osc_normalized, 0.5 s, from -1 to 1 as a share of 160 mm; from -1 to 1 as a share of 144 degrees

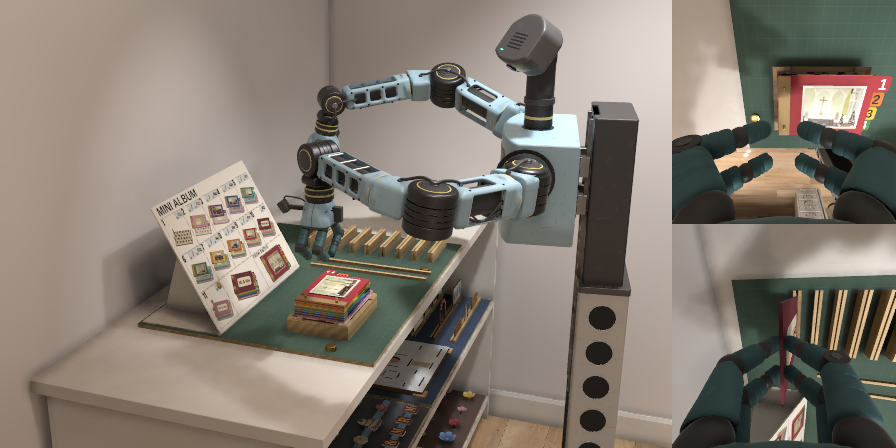R 619 -293 996, 19 -3 -98, -97 15 -20, 0, tips 19 -8 131, 19 6 131, -19 6 130, -19 -8 130. L 474 282 989, 0 0 -100, -16 -99 0, 21, tips 19 19 109, 19 -19 109, -19 -18 109, -19 19 109. Base. Camera 57 2023 1669, 20 -93 -32, -98 -21 0

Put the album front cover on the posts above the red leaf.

[0.007, -0.005, 0.062, 0.005, 0.042, -0.003, 1.00, 0.000, 0.000, 0.000, 0.000, 0.000, 0.000, 0.000, 0.000, 0.000, 0.000, 0.000, 0.000, 0.000, 0.000, 0.000, 0.000, 0.000, 0.000, 0.62, 0.000, 0.000, 0.000, 0.000, 0.000, 0.000, 0.000, 0.000, 0.000, 0.000, 0.000, 0.000, 0.000, 0.000, 0.000]
